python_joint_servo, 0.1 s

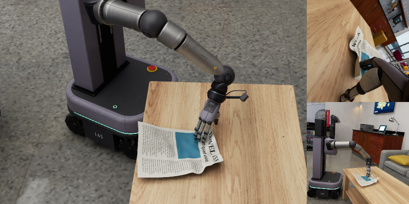R joints 107 16 26 67 -75 -72 130, 563 -255 440, -6 -1 -100, -3 -100 1, 81, tips 12 -11 103, 18 88 105, 3 91 105, -10 90 102. Torso joints 365. Camera 1109 -1379 1699, -42 61 -67, 85 53 -5
arm.servo_j([1.862, 0.279, 0.447, 1.168, -1.305, -1.261, 2.264])
arm.gripper.move(0.081)
arm.move_thumb(0.012, -0.011, 0.103)
arm.move_index(0.018, 0.088, 0.105)
arm.move_middle(0.003, 0.091, 0.105)
arm.move_ring(-0.010, 0.090, 0.102)
torso.move(0.365)

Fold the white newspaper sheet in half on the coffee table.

arm.servo_j([1.856, 0.272, 0.452, 1.165, -1.298, -1.258, 2.265])
arm.move_thumb(0.013, -0.010, 0.103)
arm.move_middle(0.004, 0.083, 0.106)
